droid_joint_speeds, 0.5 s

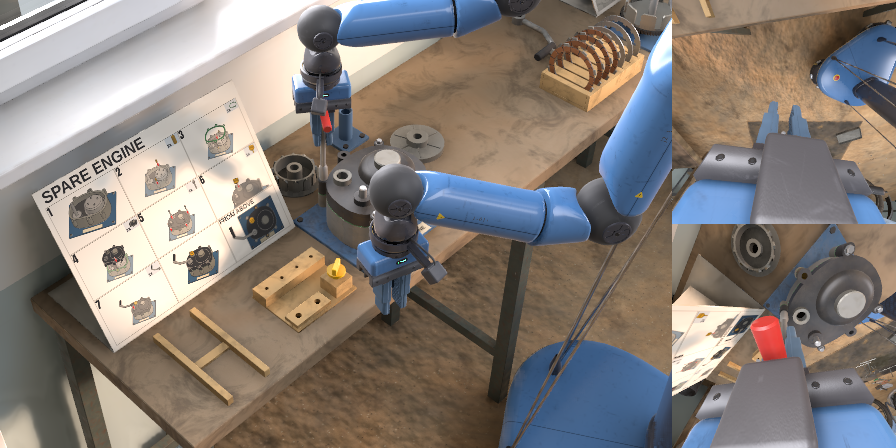R joints -23 47 41 0 -88 89, 638 20 201, 0 0 -100, -92 -40 0, 10. L joints 21 6 104 0 -110 -69, 441 355 187, 0 0 -100, -74 -67 0, 19. Torso joints 830. Base. Camera 245 1430 1402, 18 -70 -70, -97 -25 0

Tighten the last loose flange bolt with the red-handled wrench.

[-0.01, -0.01, 0.02, 0.00, -0.01, 2.18, 1.00, 0.00, 0.00, 0.00, 0.00, 0.00, 0.00, 0.80, 0.000, 0.000, 0.000, 0.000]
